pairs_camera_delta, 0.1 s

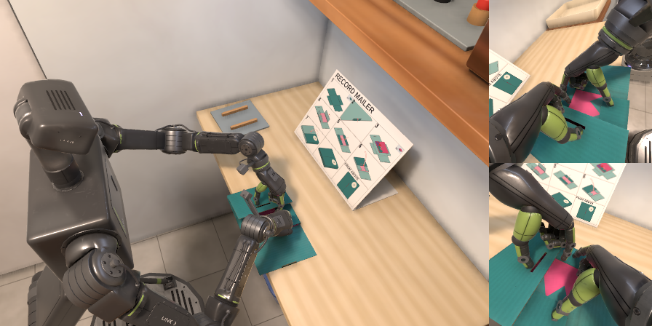R 93 199 1213, -13 35 93, 92 -31 25, 80, tips 16 -20 120, 17 107 123, 6 43 74, -10 40 66, -22 39 60. L 76 143 1228, -17 80 57, -90 -36 24, 36, tips 15 -12 124, 15 -82 125, 6 -43 74, -10 -40 66, -21 -39 59. Base. Camera 1062, -1 -66 -75

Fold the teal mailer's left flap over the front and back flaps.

R: position x=+0 y=+3 z=+2 rotation rx=-0.4 ry=-0.4 rz=+0.3 grip=-1 thumb thumb_x=-1 thumb_y=+1 thumb_z=+0 index index_x=-1 index_y=+0 index_z=+0 middle middle_x=+0 middle_y=+0 middle_z=+0 ring ring_x=+0 ring_y=+0 ring_z=+0 little little_x=+0 little_y=+0 little_z=+0 | L: position x=-3 y=-6 z=+5 rotation rx=+0.5 ry=-0.4 rz=+0.3 grip=-1 thumb thumb_x=+0 thumb_y=+1 thumb_z=+0 index index_x=+0 index_y=-1 index_z=+0 middle middle_x=+0 middle_y=+0 middle_z=+0 ring ring_x=+0 ring_y=+0 ring_z=+0 little little_x=+0 little_y=+0 little_z=+0
